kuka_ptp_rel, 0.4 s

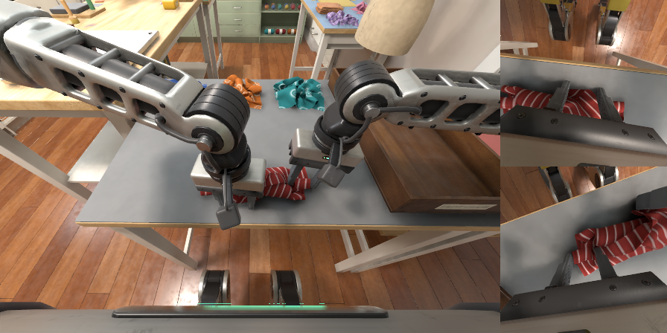R joints 86 47 -89 129 -92 83 -92, 328 -116 20, 1 13 -99, 10 99 13, 41. L joints 103 21 -105 127 -88 73 -83, 280 29 14, 1 -4 -100, 14 99 -4, 50. Torso joints 287. Base. Head 0 53. Camera 114 0 352, 61 0 -80, 0 -100 0

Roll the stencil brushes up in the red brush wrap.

R: PTP_REL {A1 0.03, A2 -0.02, A3 0.00, A4 0.04, A5 0.01, A6 0.02, A7 0.06}
R: GRIP(41.0)
L: PTP_REL {A1 0.05, A2 -0.18, A3 0.03, A4 -0.06, A5 0.18, A6 0.17, A7 0.07}
L: GRIP(52.3)
